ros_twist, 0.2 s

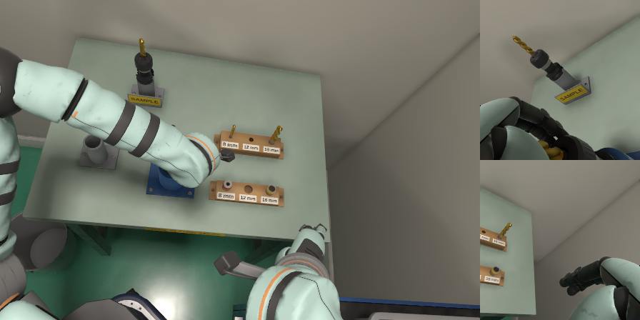R 424 -74 356, 0 0 -100, 100 0 0, 81, tips 13 -10 103, 18 89 104, 3 90 105. L 479 226 167, 0 0 -100, -33 -94 0, 38, tips 13 -14 105, 18 -65 106, 3 -64 105. Base. Camera 250 -2 875, 41 14 -90, 66 -73 18

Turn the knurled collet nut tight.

right_twist: {linear: {x: -0.002, y: -0.006, z: 0.000}, angular: {x: 0.00, y: 0.00, z: 0.00}}
right_gripper: {position: 0.081}
right_thumb: {thumb_x: 0.000, thumb_y: 0.000, thumb_z: 0.000}
right_index: {index_x: 0.000, index_y: 0.000, index_z: 0.000}
right_middle: {middle_x: 0.000, middle_y: 0.000, middle_z: 0.000}
left_twist: {linear: {x: 0.001, y: -0.003, z: 0.005}, angular: {x: -0.01, y: -0.01, z: 0.11}}
left_gripper: {position: 0.023}
left_thumb: {thumb_x: 0.002, thumb_y: -0.003, thumb_z: -0.005}
left_index: {index_x: -0.003, index_y: 0.003, index_z: -0.001}
left_middle: {middle_x: 0.001, middle_y: 0.002, middle_z: -0.001}
cmd_vel: {linear: {x: 0.000, y: 0.000}, angular: {z: 0.00}}
